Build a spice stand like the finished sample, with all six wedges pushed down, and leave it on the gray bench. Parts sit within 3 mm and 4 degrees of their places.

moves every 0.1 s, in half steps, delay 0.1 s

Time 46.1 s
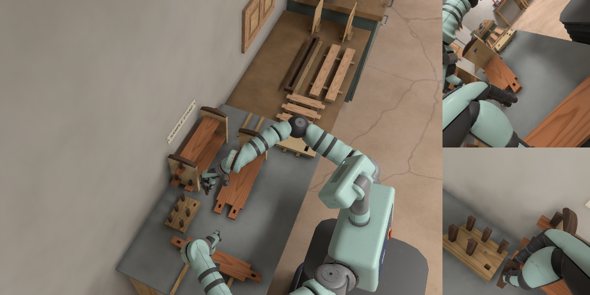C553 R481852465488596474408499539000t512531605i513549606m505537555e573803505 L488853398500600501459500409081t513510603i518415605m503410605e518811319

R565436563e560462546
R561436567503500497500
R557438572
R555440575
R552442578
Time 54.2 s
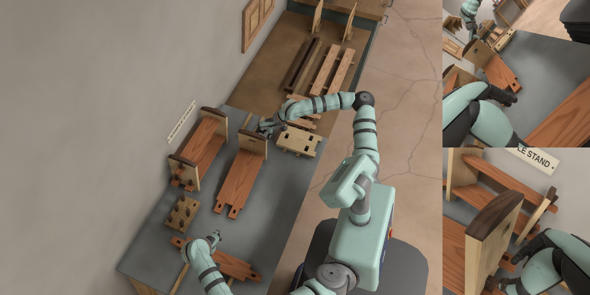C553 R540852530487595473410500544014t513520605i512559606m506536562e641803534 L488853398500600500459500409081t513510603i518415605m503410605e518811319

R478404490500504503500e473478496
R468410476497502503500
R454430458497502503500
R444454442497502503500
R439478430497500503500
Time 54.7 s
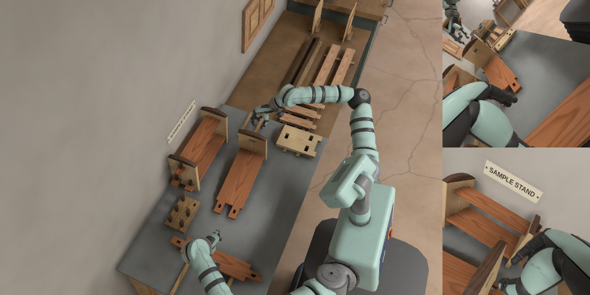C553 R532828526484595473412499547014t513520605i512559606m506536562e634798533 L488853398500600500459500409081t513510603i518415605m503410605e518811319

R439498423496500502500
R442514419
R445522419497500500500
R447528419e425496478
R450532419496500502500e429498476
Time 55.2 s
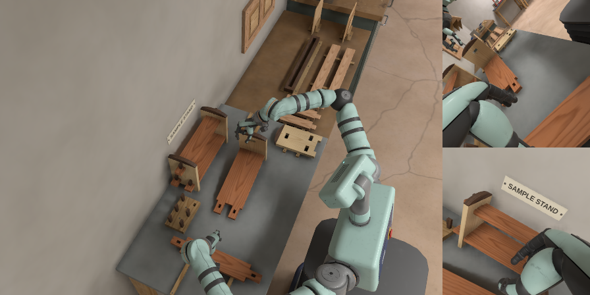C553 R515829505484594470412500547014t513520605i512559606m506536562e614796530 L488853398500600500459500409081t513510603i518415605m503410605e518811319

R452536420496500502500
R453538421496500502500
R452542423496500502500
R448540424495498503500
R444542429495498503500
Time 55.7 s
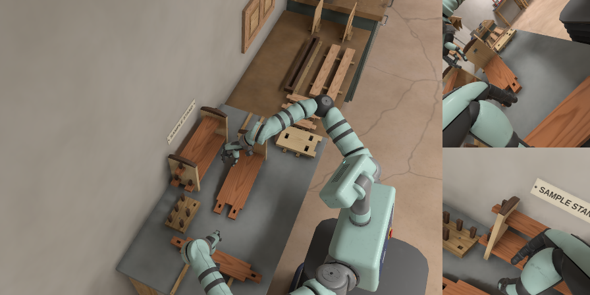C553 R500840483483593467412501547014t513520605i512559606m506536562e595797523 L488853398500600500459500409081t513510603i518415605m503410605e518811319

R442542432492500504500
R439542435492500504500
R437544441491498505500e435538447
R432544447489498507500
R428546452485498509500
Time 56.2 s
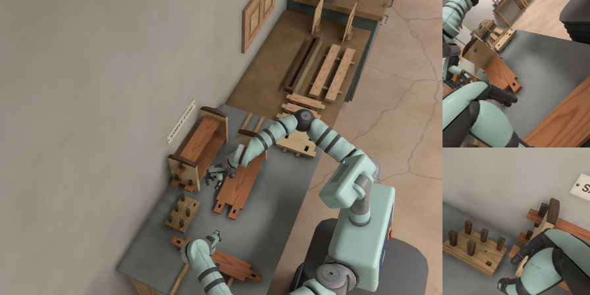C553 R483852464482590460411502545014t513521605i512559606m506536562e576805510 L488853398500600500459500409081t513510603i518415605m503410605e518811319

R426546461483498512500
R430546472484498513500
R447536483486498511500
R467522494490500510500
R484508500494500508500
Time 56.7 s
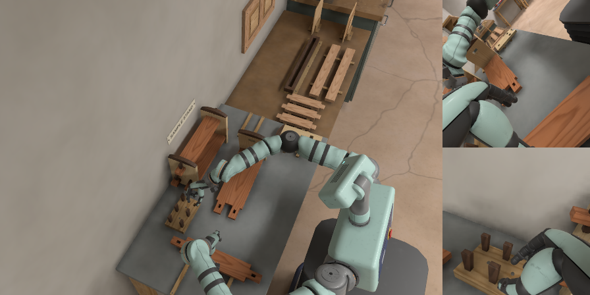C553 R464865454477582448410501543014t513521605i512559606m506536562e564821496 L487853398500600500459500409081t513510603i518415605m503410605e518811319

hold
hold
R503498503
hold
R504496501
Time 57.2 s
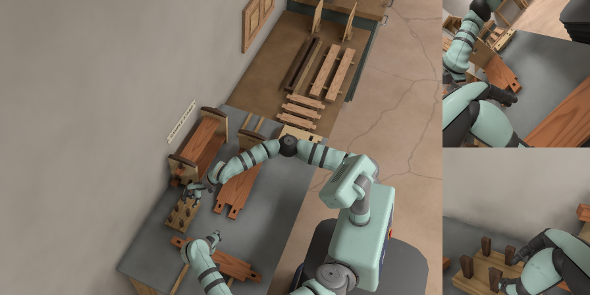C553 R461866454474580445410500543014t513521605i512559606m506536562e563823494 L488853398500600500459500409081t513510603i518415605m503410605e518811319

R504496501
R503504497
R500512490
R500520484
R497526482t500503500i500495500
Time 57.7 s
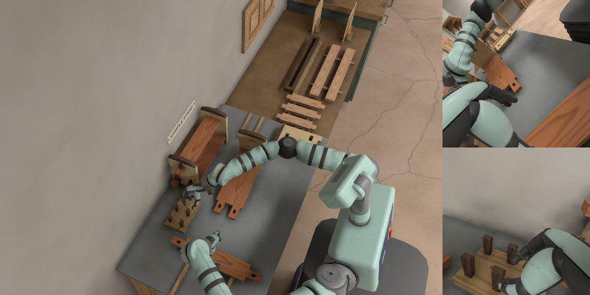C553 R460869452474580445410500543014t513521605i512559606m506536562e563825493 L488853398500600500459500409081t513510603i518415605m503410605e518811319

R497520485t500505500i501493500
R500512490t500505500i501493500
R504506495t500505500i501493500
Rt500505500i501493500
Rt500505500i501493500
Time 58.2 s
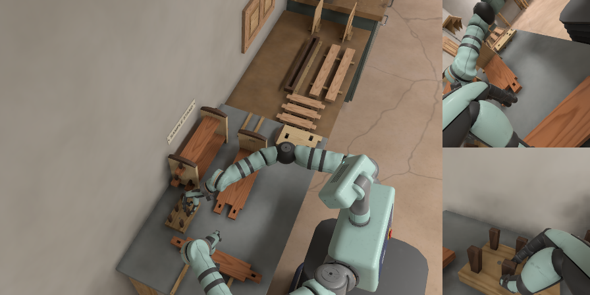C553 R459874449474580445410500543004t513526605i513550606m506536562e561828489 L488853398500600500459500409081t513510603i518415605m503410605e518811319

Rt500505500i501493499
Rt500502499i500496498
Rt500506498i501492497m500500499
Rt500508497i501492497m500500497
Rt501509497
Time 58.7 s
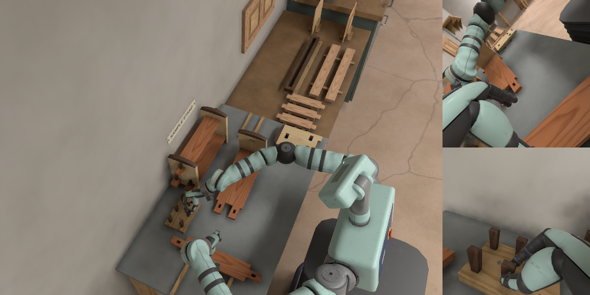C553 R459874449474580446410500543001t513528605i514546606m506536562e561828489 L487853398500600500459500409081t513510603i518415605m503410605e518811319

Rm500500497
R504494501i501492497m500500497
R504488501
R506478499
R512462502501498498500t501507498m500500498
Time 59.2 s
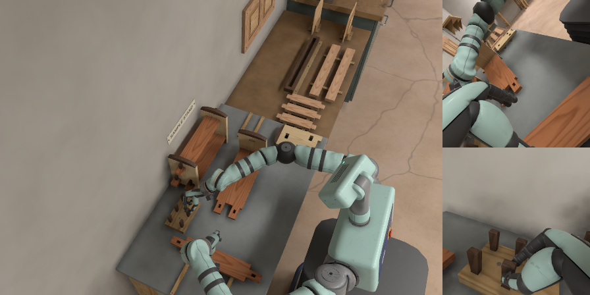C553 R459872449474580445410500543000t513529604i513547606m506536557e561828489 L487853398500600500459500409081t513510603i518415605m503410605e518811319

R522450505502498494500
R543442514505498491500e513454531
R562440525509496486500m500501498e525444546
R574440536509494486500e533446555
R576442546507496488500
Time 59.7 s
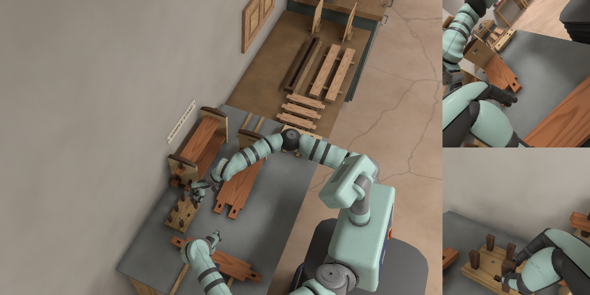C553 R469859453482584449409505541001t513528604i514546606m506537555e565817497 L488853398500600501459500409081t513510603i518415605m503410605e518811319

R573444556506498492500
R567446564505498497500
R558450575
R548450580502500501500
R538452587502502504500
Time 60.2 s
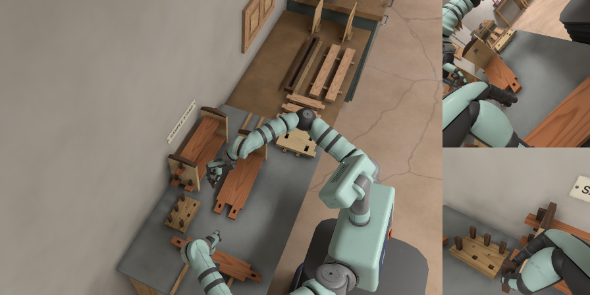C553 R486845470485587453408506540001t513528604i514546606m506537554e580806514 L488853398500600501459500409081t513510603i518415605m503410605e518811319

R530454594502502504500
R524458594502502504500
R520460596501504506500
R520462596501504506500
R522466597501502506500e536500519
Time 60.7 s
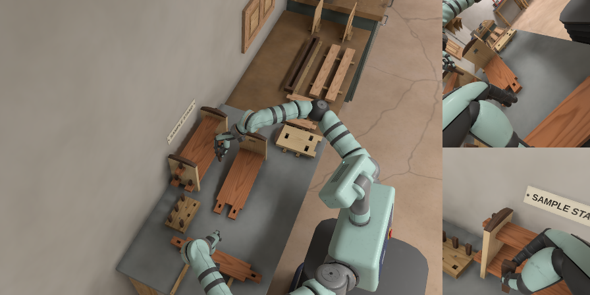C553 R493834496479587454409501542001t513528604i514546606m506537554e594804525 L488853398500600500459500409081t513510603i518415605m503410605e518811319

R524472597501502506500
R527478597501502506500
R533486596501502506500
R537492594501502506500
R546506589500502503500
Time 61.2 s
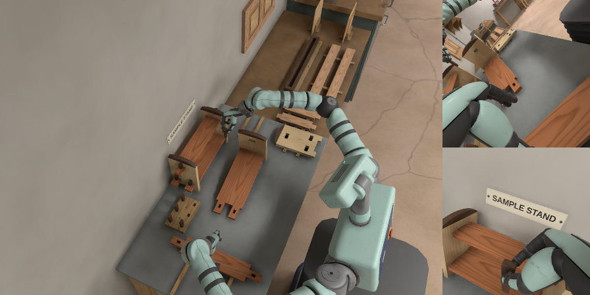C553 R501829526474585455410496544001t513528604i514546606m506537554e607807531 L488853398500600500459500409081t513510603i518415605m503410605e518811319

R554520580
R561536565
R565552550498498499500
R569564533495496496500
R567568518493494497500
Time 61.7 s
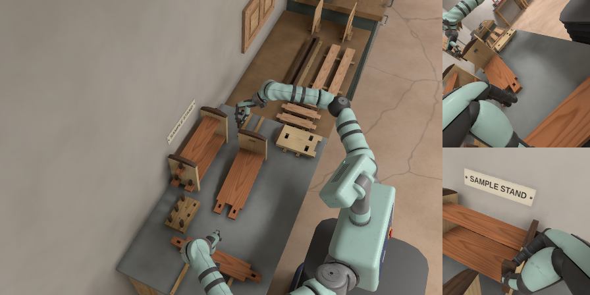C553 R516839541474585454410496544001t513528604i514546606m506537554e619811535 L488853398500600500459500409081t513510603i518415605m503410605e518811319

R558564501494494498500e543510507
R543556488497494497500
R522544482497496497500
R506530479
R499516486
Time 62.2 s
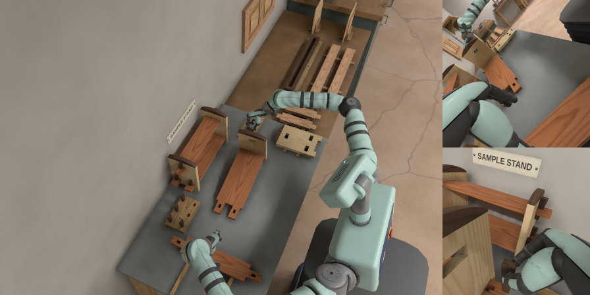C553 R527855540478583449408500540001t513528604i514546606m506537554e630814537 L488853398500600500459500409081t513510603i518415605m503410605e518811319

R501508493
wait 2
R501496498
hold
R500498497
R496498492
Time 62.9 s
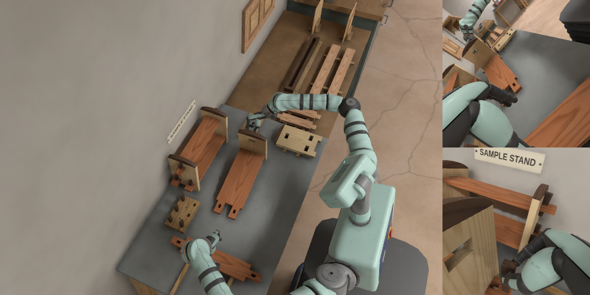C553 R526857539478583449408500540001t513528604i514546606m506537554e630815537 L488853398500600500459500409081t513510603i518415605m503410605e518811319

R493500484500502500500
R490502477500504500500
R489504476
R491504482
R496504489
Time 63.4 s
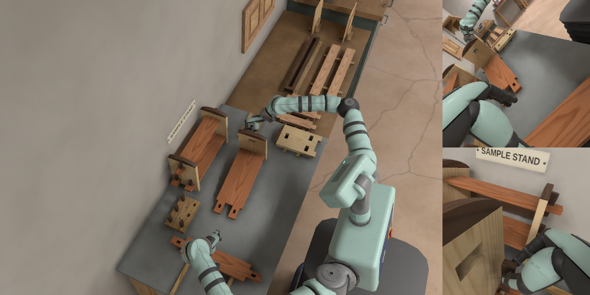C553 R524858535477583450409500542001t513528604i514546606m506537554e629815537 L488853398500600500459500409081t513510603i518415605m503410605e518811319

R501504496
R503504500
R503504500
R501506498
R501506498
